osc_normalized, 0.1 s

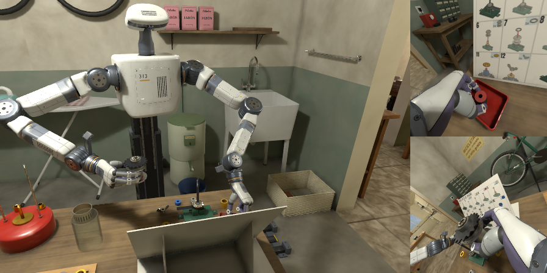R 451 -178 998, 16 96 -22, 99 -17 -4, 32, tips 15 20 124, 24 66 125, 6 67 125, -10 43 56, -22 42 51. L 617 139 791, 16 -43 -89, -94 -35 0, 18, tips 15 -24 125, 15 -70 125, 7 -45 62, -10 -43 56, -22 -42 51. Base. Camera 1230 -329 1470, -81 44 -40, 47 88 1

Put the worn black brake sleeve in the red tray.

[0.000, 0.000, 0.000, 0.000, 0.000, 0.000, 0.64, 0.000, 0.000, 0.000, 0.000, 0.000, 0.000, 0.000, 0.000, 0.000, 0.000, 0.000, 0.000, 0.000, 0.000, 0.000, -0.013, 0.005, 0.065, 0.000, 0.000, 0.000, 0.36, 0.000, 0.000, 0.000, 0.000, -0.007, -0.001, 0.000, 0.000, 0.019, 0.000, 0.013, 0.006, 0.003, 0.016, 0.017, 0.000, 0.000, 0.000]
